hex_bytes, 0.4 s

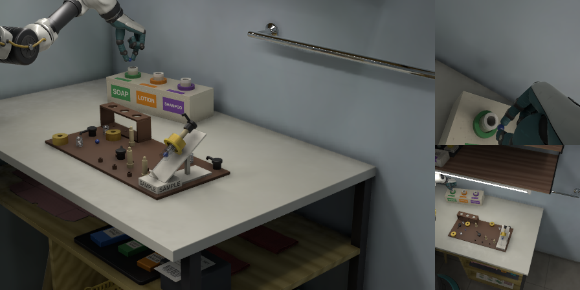R -259 518 2130, 0 100 -2, 83 1 55, 1, tips 15 33 124, 16 55 125, 6 44 70, -10 41 62, -21 39 56. Base. Camera 1469, 0 35 94, 100 0 0

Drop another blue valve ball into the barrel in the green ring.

85C85C8867FD812800FEB800800800800800800800800800800800800800800800800800800
